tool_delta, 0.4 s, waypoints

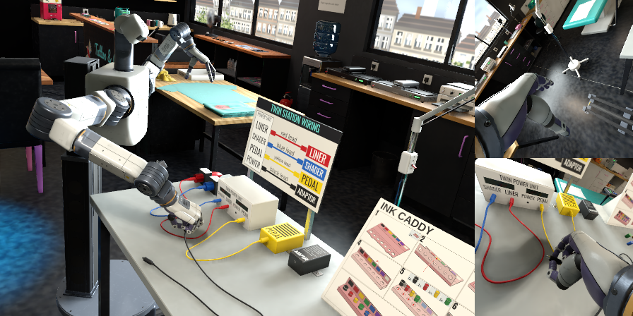R -81 683 1167, -4 97 25, 100 2 8, 2, tips 18 34 106, 19 57 108, 6 45 63, -10 43 56, -22 41 51. L -134 404 2067, 0 100 0, -100 0 5, 96, tips 15 12 123, 21 -106 124, 4 -106 125, -13 -107 122, -28 -104 102. Base. Camera 726, 4 35 94, 99 -11 0

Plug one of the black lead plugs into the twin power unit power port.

R552544507487501552498t500504498i500496498m500500500r500500500l500500500 L500500500 B500500500
